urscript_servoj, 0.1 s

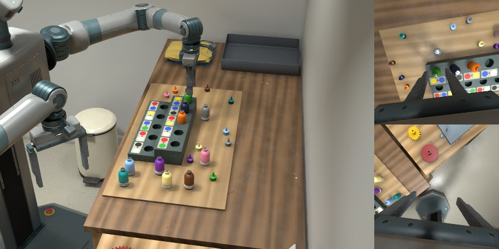R joints 104 56 -80 129 -70 101 -71, 440 -265 248, 0 0 -100, -54 -84 0, 128. L joints 78 72 -67 108 90 -102 49, 525 474 147, 0 0 -100, 24 -97 0, 54. Torso joints 644. Base. Camera 1209 -1159 1211, -32 75 -57, 92 40 0
servoj([1.8202, 0.9748, -1.3964, 2.2552, -1.2194, 1.7705, -1.2469]) # right
rq_move(0) # right
servoj([1.3568, 1.2504, -1.1665, 1.8776, 1.5642, -1.7771, 0.8517]) # left
rq_move(148) # left
set_torso([0.644])
set_base([0.000, 0.000, 0.0000])

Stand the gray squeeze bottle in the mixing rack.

servoj([1.8205, 0.9743, -1.3962, 2.2540, -1.2188, 1.7708, -1.2475]) # right
servoj([1.3773, 1.1742, -1.2133, 1.7486, 1.5256, -1.7562, 0.8035]) # left
set_base([0.000, 0.000, -0.0002])
